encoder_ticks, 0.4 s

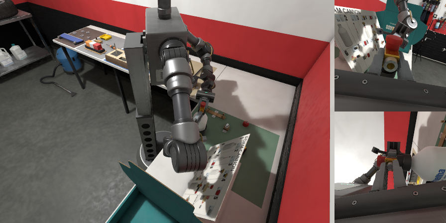R joints 4 74 -104 121 58 40 104, 219 -272 222, 62 78 9, 25 -9 -96, 12. L joints 53 6 -109 97 3 17 -132, 245 -214 222, -40 -92 -1, -92 40 0, 26. Torso joints 919. Base. Camera -10 -865 907, 5 68 -73, 100 -9 -1
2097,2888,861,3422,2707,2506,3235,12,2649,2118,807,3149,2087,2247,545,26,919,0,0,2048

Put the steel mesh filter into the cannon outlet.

2101,2883,862,3428,2698,2496,3227,0,2648,2117,806,3147,2088,2248,544,0,919,0,0,2048
